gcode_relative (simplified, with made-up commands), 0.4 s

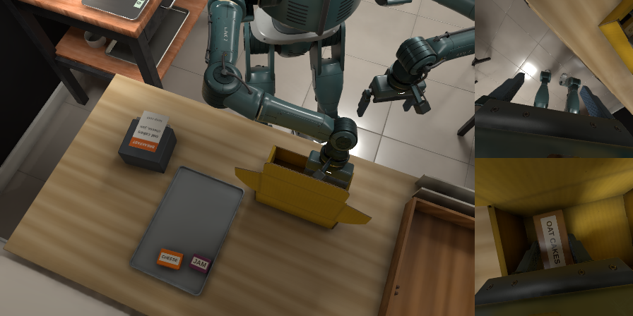R 567 -67 25, 37 -21 -90, -49 -87 0, 55. L 399 119 146, 0 0 -100, 0 -100 0, 110. Base. Camera 878 -299 1014, -41 3 -91, 12 99 -2

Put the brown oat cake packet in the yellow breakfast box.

T1 G91 G1 X1.6 Y-0.3 Z2.9 A-0.1 B-0.4 C-0.2 S64.8
